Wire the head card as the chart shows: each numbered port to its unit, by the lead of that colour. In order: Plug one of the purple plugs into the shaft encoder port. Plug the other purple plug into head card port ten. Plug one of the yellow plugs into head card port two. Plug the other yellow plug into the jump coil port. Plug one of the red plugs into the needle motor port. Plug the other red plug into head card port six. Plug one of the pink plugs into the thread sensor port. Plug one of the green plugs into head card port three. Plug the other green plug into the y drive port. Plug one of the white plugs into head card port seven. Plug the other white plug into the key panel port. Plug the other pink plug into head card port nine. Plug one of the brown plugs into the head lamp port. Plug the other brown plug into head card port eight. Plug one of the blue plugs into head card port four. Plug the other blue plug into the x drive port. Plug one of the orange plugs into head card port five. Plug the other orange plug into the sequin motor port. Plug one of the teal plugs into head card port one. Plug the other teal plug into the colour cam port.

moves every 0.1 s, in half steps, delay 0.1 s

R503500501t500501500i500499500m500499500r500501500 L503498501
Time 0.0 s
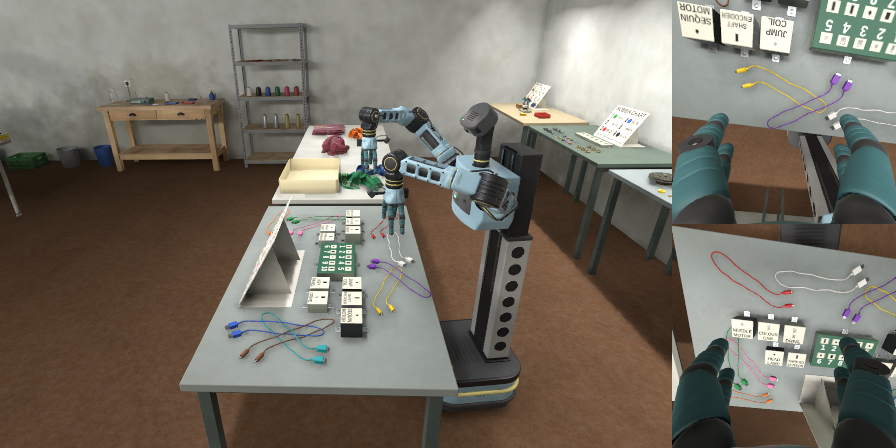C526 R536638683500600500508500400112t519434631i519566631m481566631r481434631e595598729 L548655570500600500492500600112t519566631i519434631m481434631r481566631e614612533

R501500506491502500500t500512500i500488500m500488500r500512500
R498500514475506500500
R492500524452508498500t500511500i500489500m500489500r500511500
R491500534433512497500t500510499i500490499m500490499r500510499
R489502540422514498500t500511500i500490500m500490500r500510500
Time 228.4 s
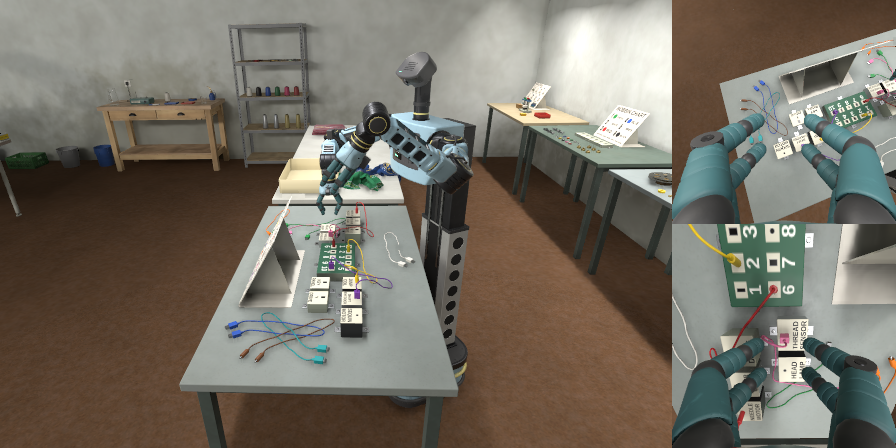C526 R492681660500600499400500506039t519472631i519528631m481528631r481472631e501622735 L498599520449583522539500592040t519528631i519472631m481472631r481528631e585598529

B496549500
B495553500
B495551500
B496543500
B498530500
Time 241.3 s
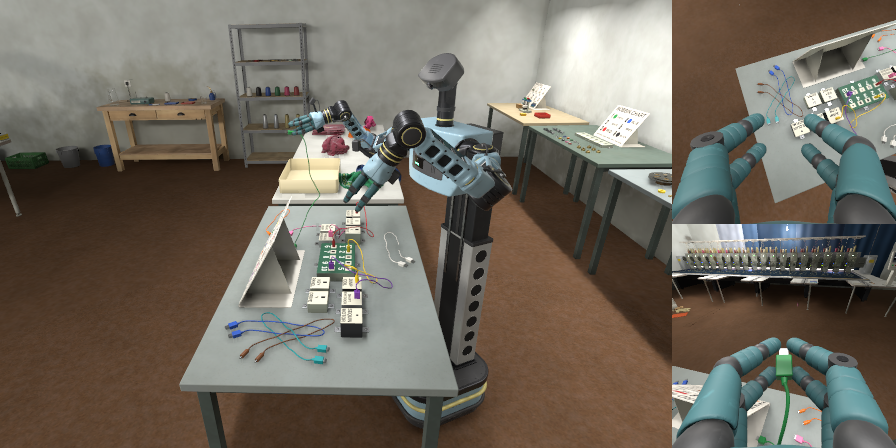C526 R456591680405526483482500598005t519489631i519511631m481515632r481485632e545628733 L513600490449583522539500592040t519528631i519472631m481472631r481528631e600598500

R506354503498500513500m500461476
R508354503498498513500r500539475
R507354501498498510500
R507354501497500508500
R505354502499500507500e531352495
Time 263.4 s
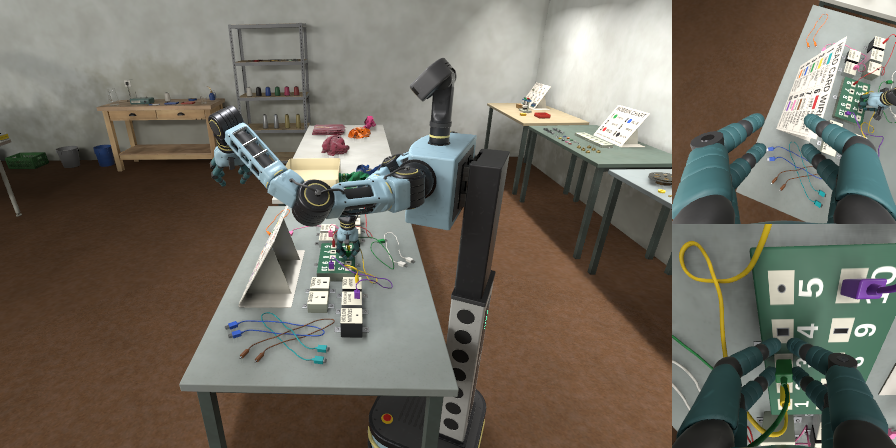C526 R510709612501599512400500507005t519489631i519511631m481514632r481485632e562633658 L422600540484583553596500529040t519528631i519472631m481472631r481528631e485598481

hold
hold
hold
hold
R503506496
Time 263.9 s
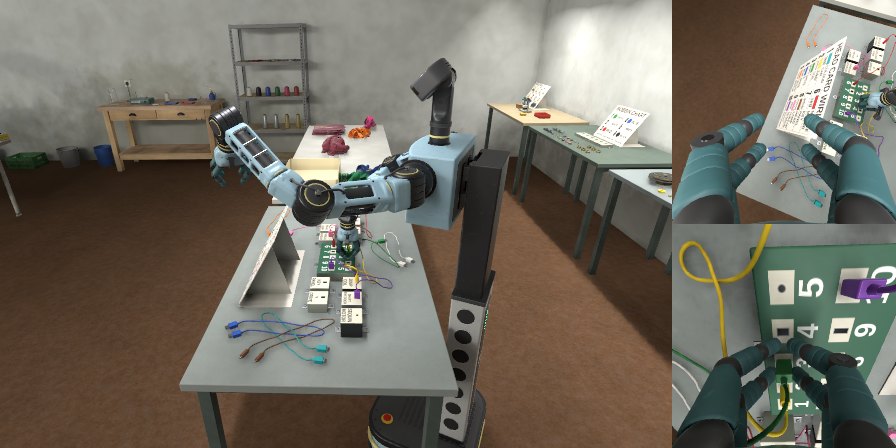C526 R510709612501599512400500507005t519489631i519511631m481514632r481485632e562633658 L422600540484583553596500529040t519528631i519472631m481472631r481528631e485598481

R503500496
R503496496
hold
R503496496
R503498496
R503502496
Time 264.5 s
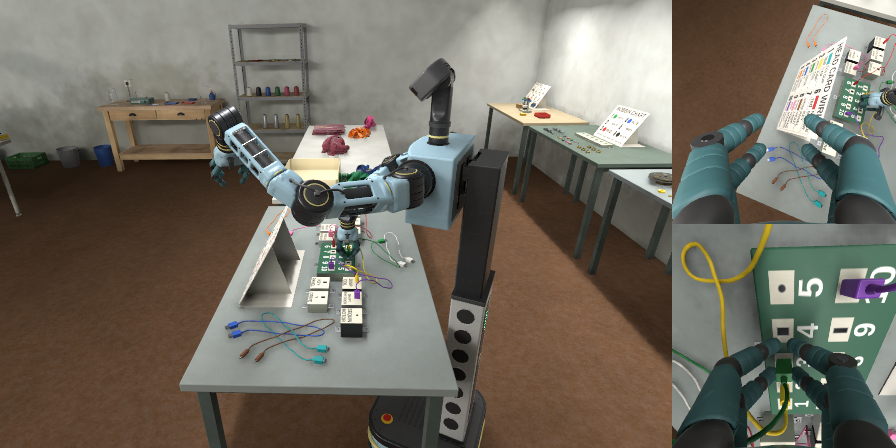C526 R510709612501599511400501507005t519489631i519511631m481514632r481485632e562633658 L422600540484583553596500529040t519528631i519472631m481472631r481528631e485598481

R503506496t500494500i500506501m500467478r500534478
Rt500482499i500517500m500478483r500522483
R503506496t500483500i500517500m500481485r500520485
Rm500483487r500517487
Rt500496500m500485490r500515490
Rm500487492r500513492
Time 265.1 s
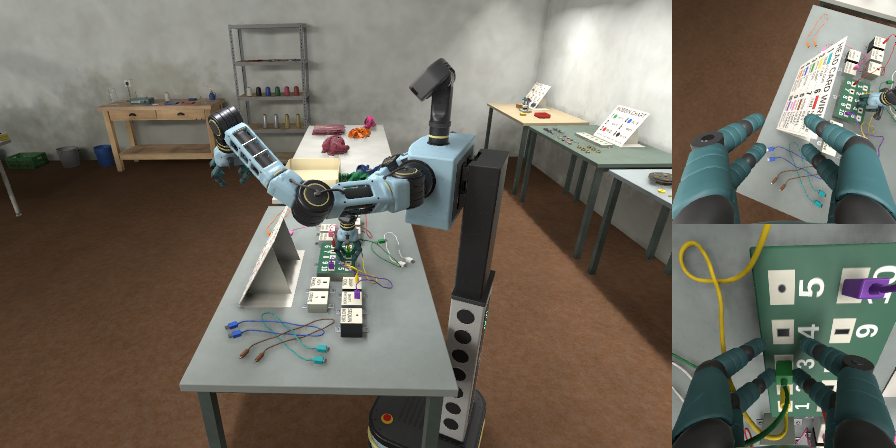C526 R510710612501599511400501507037t519473631i519526631m481515628r481485629e562633658 L422600540484583553596500529040t519528631i519472631m481472631r481528631e486598480

Rm500489494r500511494
Rm500491496r500509495
Rm500493498r500506497
Rm500495499r500504498
Rm500498500r500502499
Rm500500501r500501500
Rm500502501r500498501
Rm500504502r500496502
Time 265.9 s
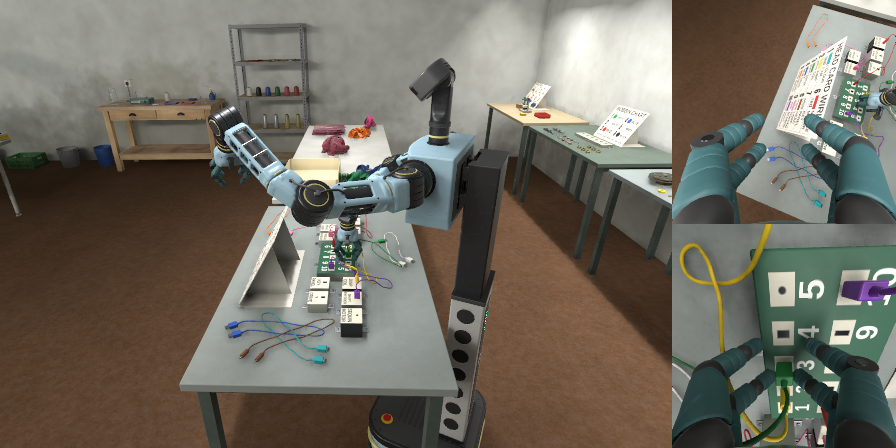C526 R510710612501599510400500507040t519472631i519528631m481517628r481483627e562633658 L422600540484583553596500529040t519528631i519472631m481472631r481528631e486598480

Rm500505502r500495502
Rm500508502r500492503
Rm500508502r500492502
hold
Rr500496501
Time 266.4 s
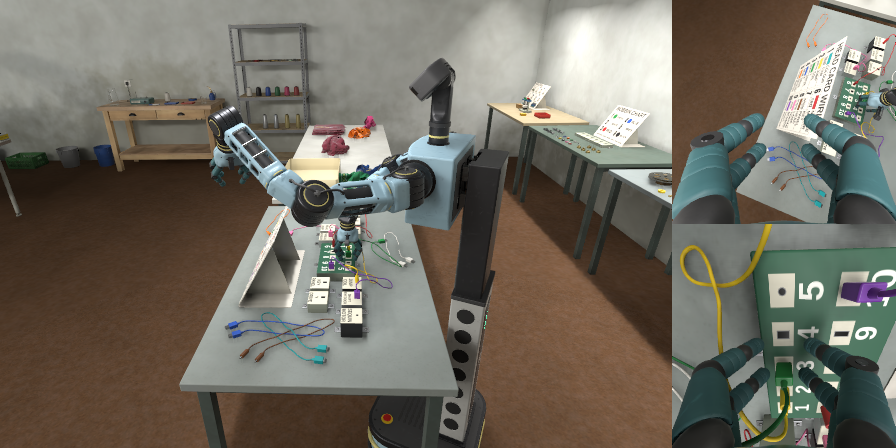C526 R510710612501599510400501506040t519472631i519528631m481525631r481475630e562633658 L422600540484583553596500529040t519528631i519472631m481472631r481528631e486598480

Rm500502500
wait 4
R504500503
hold
hold
hold
R503442501496500502500
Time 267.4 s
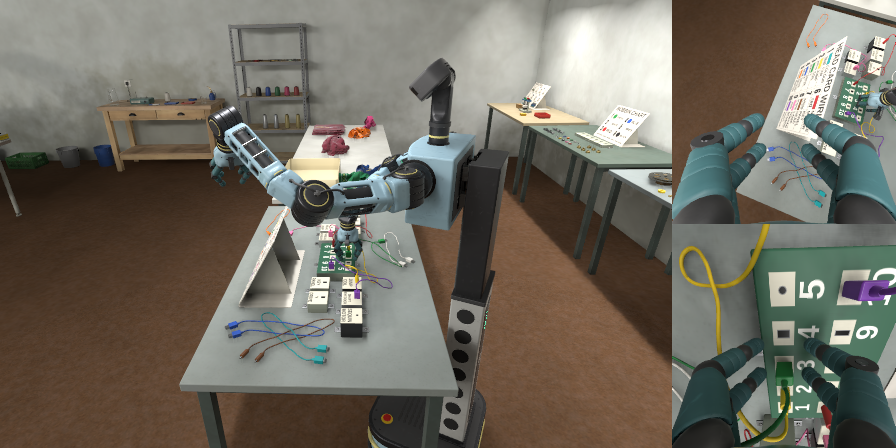C526 R510710612501599510400501506040t519472631i519528631m481528631r481472631e562633658 L422600540484583553596500529040t519528631i519472631m481472631r481528631e486598480

R501386502492500502500e510462533
R502338504486500503500e516446544
R503332505482500500500
R505376504485500501500
R504430503
